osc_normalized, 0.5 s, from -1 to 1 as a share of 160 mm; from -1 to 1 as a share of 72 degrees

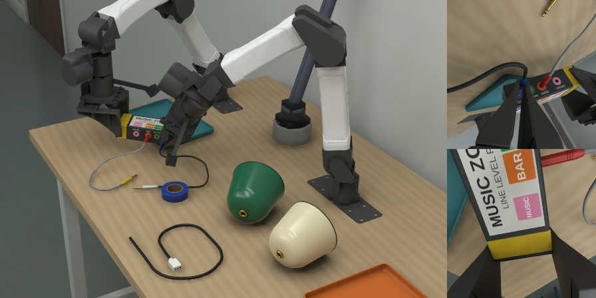R 413 -136 73, -1 -3 -100, 61 79 -3, 60. L 362 -7 73, 7 -70 -71, 67 -50 55, 7. Camera 993 1406 926, -43 -76 -49, -87 49 0

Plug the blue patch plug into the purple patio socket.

[0.003, 0.013, 0.001, 0.005, 0.000, -0.010, -0.32, -0.023, -0.021, 0.001, -0.005, 0.012, 0.002, 1.00]
